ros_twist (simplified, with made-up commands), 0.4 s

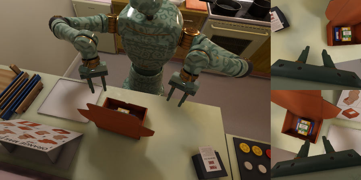R 625 -122 192, 32 21 -92, 49 -87 -2, 44. L 579 221 190, 37 -11 -92, -27 -96 1, 44. Base. Camera 929 124 711, -56 -13 -82, -28 96 4

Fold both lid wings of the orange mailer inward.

right_twist: {linear: {x: 0.094, y: -0.039, z: 0.072}, angular: {x: 0.04, y: -0.08, z: 0.44}}
right_gripper: {position: 0.044}
left_twist: {linear: {x: 0.136, y: -0.075, z: 0.069}, angular: {x: -0.01, y: -0.08, z: -0.66}}
left_gripper: {position: 0.044}
cmd_vel: {linear: {x: 0.000, y: 0.000}, angular: {z: 0.000}}
